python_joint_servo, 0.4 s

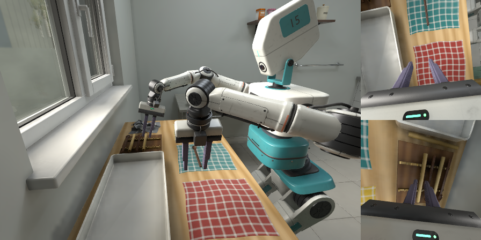R joints 113 11 -125 52 -62 70 -58, 667 -140 67, 25 1 -97, 97 2 25, 22. L joints 120 56 -106 91 -61 91 -54, 474 270 132, 0 -26 -97, -100 -1 0, 52. Torso joints 212. Base. Camera 561 803 485, -7 -94 -34, -100 8 -1
right.servo_j([1.968, 0.191, -2.176, 0.905, -1.075, 1.219, -1.006])
right.gripper.move(0.022)
left.servo_j([2.097, 0.971, -1.844, 1.581, -1.064, 1.583, -0.945])
left.gripper.move(0.052)
torso.move(0.212)
base.move(0.000, 0.000, 0.000)

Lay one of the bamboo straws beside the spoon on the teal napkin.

right.servo_j([1.938, 0.179, -2.178, 0.878, -1.084, 1.203, -1.014])
